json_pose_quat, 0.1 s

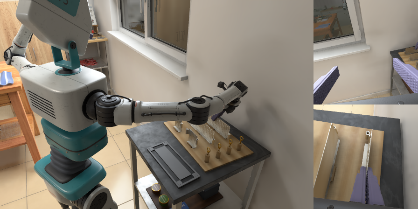R 601 -432 67, 22 41 -88, 88 -48 0, 3. L 377 251 464, 78 -46 -42, -51 -86 -1, 128. Base. Camera -376 -754 719, 70 51 -50, 59 -81 0
{"right": {"position": [0.601, -0.432, 0.067], "rotation": [0.122, -0.835, -0.495, -0.207], "gripper": 0.003}, "left": {"position": [0.377, 0.251, 0.464], "rotation": [0.139, 0.810, -0.228, 0.522], "gripper": 0.128}, "base": [0.000, 0.000, 0.000]}

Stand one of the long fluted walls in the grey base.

{"right": {"position": [0.601, -0.432, 0.094], "gripper": 0.000}}
